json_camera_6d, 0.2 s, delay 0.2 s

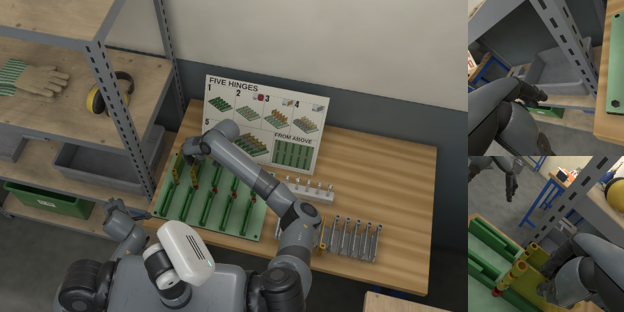R -131 20 1634, 0 50 87, -97 -20 12, 0, tips 16 41 123, 24 55 124, 6 55 124, -14 42 56. L -363 211 1605, 3 51 86, 48 75 -46, 96, tips 17 13 122, 29 -106 123, 6 -107 125, -18 -107 121. Base. Camera 1537, -3 -50 -86
{"right": {"position": [-0.131, 0.020, 1.634], "rotation": [-0.232, 0.843, -0.486, -0.973, -0.200, 0.118], "gripper": 0.000, "thumb": [0.016, 0.041, 0.123], "index": [0.024, 0.055, 0.124], "middle": [0.006, 0.055, 0.124], "ring": [-0.014, 0.042, 0.056]}, "left": {"position": [-0.363, 0.211, 1.605], "rotation": [0.878, -0.424, 0.221, 0.477, 0.751, -0.456], "gripper": 0.096, "thumb": [0.017, 0.013, 0.122], "index": [0.029, -0.106, 0.123], "middle": [0.006, -0.107, 0.125], "ring": [-0.018, -0.107, 0.121]}, "base": [0.000, 0.000, 0.000]}

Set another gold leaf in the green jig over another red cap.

{"right": {"position": [-0.130, 0.027, 1.652], "rotation": [-0.232, 0.844, -0.484, -0.973, -0.200, 0.118], "gripper": 0.000, "thumb": [0.021, 0.066, 0.111], "index": [0.023, 0.042, 0.118], "middle": [0.006, 0.043, 0.118], "ring": [-0.013, 0.042, 0.056]}, "left": {"position": [-0.363, 0.211, 1.604], "rotation": [0.878, -0.424, 0.221, 0.477, 0.751, -0.456], "gripper": 0.096, "thumb": [0.017, 0.013, 0.122], "index": [0.029, -0.106, 0.123], "middle": [0.006, -0.107, 0.125], "ring": [-0.018, -0.107, 0.121]}, "base": [0.000, 0.000, 0.000]}
